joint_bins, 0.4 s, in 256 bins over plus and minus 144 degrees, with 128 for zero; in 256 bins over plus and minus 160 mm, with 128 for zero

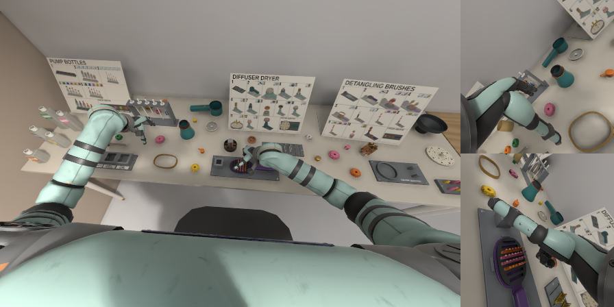R joints 27 29 -54 100 38 -68 49, 410 -53 95, 1 -2 -100, 83 56 0, 4, tips 102 12 42, 17 27 66, 5 30 62. L joints 9 45 -3 105 63 -84 39, 455 381 202, -1 0 -100, -100 2 1, 81, tips 13 10 103, 18 -89 104, 3 -89 105. Torso joints 387. Base. Camera 68 6 723, 51 3 -86, 7 -100 0

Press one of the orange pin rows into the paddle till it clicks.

134 133 123 126 140 138 110 3 128 129 126 127 128 127 128 128 128 128 128 128 128 128 128 128 255 128 128 128 128 128 128 128 128 128 128 128 128 128
